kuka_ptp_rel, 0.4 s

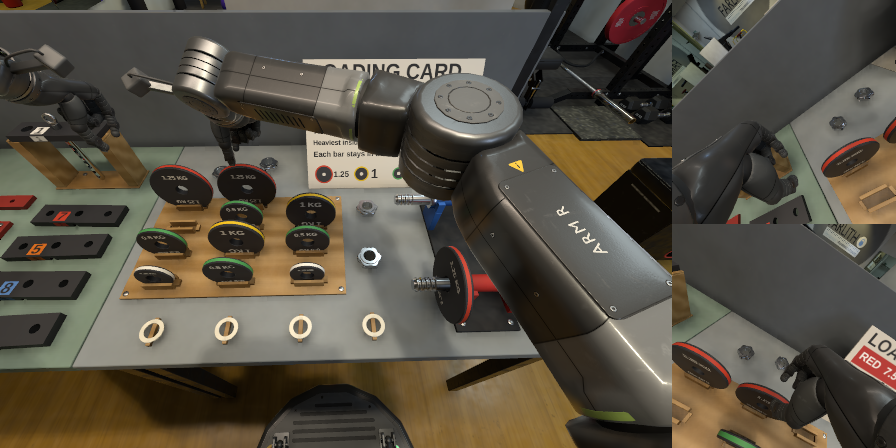R joints 103 -13 -93 56 65 -71 77, 581 195 972, 0 15 -99, 100 1 0, 17, tips 15 24 124, 15 69 125, 6 43 74, -10 40 66, -22 39 59. L joints 104 65 -86 83 80 -66 19, 584 425 1009, 1 0 -100, -100 0 -1, 17, tips 15 -24 124, 15 -69 125, 7 -43 74, -10 -40 66, -21 -39 59. Torso joints 241. Base. Head -2 47. Camera 116 1 1323, 61 -2 -79, -3 -100 1

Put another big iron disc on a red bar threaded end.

R: PTP_REL {A1 -3.89, A2 0.64, A3 -0.54, A4 1.44, A5 -4.09, A6 0.85, A7 2.24}
R: GRIP(11.0)
R: SET_thumb({thumb_x 0.1, thumb_y 3.8, thumb_z 0.0})
R: SET_index({index_x 0.1, index_y -3.7, index_z 0.1})
L: PTP_REL {A1 0.05, A2 -0.03, A3 0.01, A4 -0.04, A5 0.02, A6 -0.05, A7 -0.02}
L: GRIP(16.7)
